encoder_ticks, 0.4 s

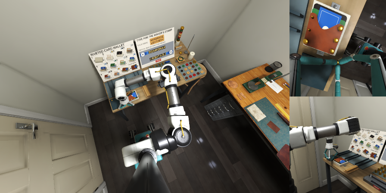R joints 102 17 -108 102 -86 73 88, 425 60 4, 0 0 -100, -100 6 0, 6, tips 0 -8 166, 9 5 167, -9 5 167. Torso joints 290. Camera 106 -21 969, 34 -11 -93, -30 -95 0
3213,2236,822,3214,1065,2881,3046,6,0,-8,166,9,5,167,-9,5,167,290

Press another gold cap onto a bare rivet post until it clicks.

3219,2288,837,3122,1098,2914,2875,0,0,-6,165,4,3,165,-4,3,165,290
